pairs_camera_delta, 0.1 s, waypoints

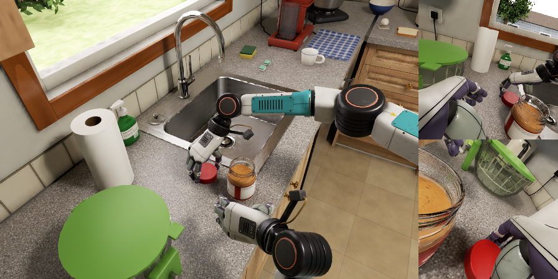R -9 100 867, 3 74 67, -80 42 -43, 65, tips 15 8 123, 21 87 123, 4 88 123, -13 82 120, -28 81 106. L 82 151 672, 17 -6 98, 98 10 -16, 93, tips 15 10 122, 21 -104 119, 4 -105 123, -12 -106 120, -28 -101 98. Camera 668, -4 -75 -66

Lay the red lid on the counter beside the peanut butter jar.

R: position x=+0 y=+1 z=+1 rotation rx=+0.0 ry=-0.2 rz=-0.2 grip=-14 thumb thumb_x=+1 thumb_y=+13 thumb_z=-1 index index_x=-1 index_y=-9 index_z=+1 middle middle_x=+0 middle_y=-5 middle_z=+0 ring ring_x=+0 ring_y=-2 ring_z=+0 little little_x=+0 little_y=+0 little_z=+0 | L: position x=-1 y=+0 z=+1 rotation rx=+0.3 ry=-0.1 rz=-0.2 thumb thumb_x=+0 thumb_y=+0 thumb_z=+0 index index_x=+0 index_y=-1 index_z=-1 middle middle_x=+0 middle_y=+0 middle_z=+0 ring ring_x=+0 ring_y=+0 ring_z=+0 little little_x=+0 little_y=+0 little_z=+0
